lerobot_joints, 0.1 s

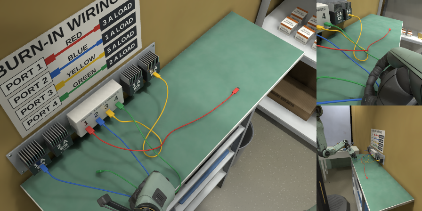R joints 11 -2 108 -46 -109 125, 415 -238 29, 27 -35 -90, -79 -62 0, 0, tips 24 49 128, 26 64 130, 8 54 75, -14 52 68. Torso joints 710. Base. Camera 443 101 928, -12 -55 -82, -98 21 0
{"j1.pos": 10.9, "j2.pos": -1.5, "j3.pos": 107.9, "j4.pos": -46.3, "j5.pos": -109.0, "j6.pos": 125.1, "grip.pos": 0, "thumb_x.pos": 23.5, "thumb_y.pos": 48.6, "thumb_z.pos": 128.3, "index_x.pos": 26.0, "index_y.pos": 64.4, "index_z.pos": 130.0, "middle_x.pos": 8.3, "middle_y.pos": 54.4, "middle_z.pos": 75.3, "ring_x.pos": -13.6, "ring_y.pos": 52.2, "ring_z.pos": 67.6, "t1.pos": 709.8, "forward.pos": 0.0, "left.pos": 0.0, "turn_left.pos": 0.0}

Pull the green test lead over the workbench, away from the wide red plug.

{"j1.pos": 10.9, "j2.pos": -1.4, "j3.pos": 107.9, "j4.pos": -46.2, "j5.pos": -109.1, "j6.pos": 125.0, "grip.pos": 0, "thumb_x.pos": 23.9, "thumb_y.pos": 57.1, "thumb_z.pos": 123.6, "index_x.pos": 27.1, "index_y.pos": 55.5, "index_z.pos": 124.9, "middle_x.pos": 8.3, "middle_y.pos": 54.5, "middle_z.pos": 75.3, "ring_x.pos": -13.6, "ring_y.pos": 52.3, "ring_z.pos": 67.7, "t1.pos": 709.7, "forward.pos": 0.1, "left.pos": 0.0, "turn_left.pos": 0.0}
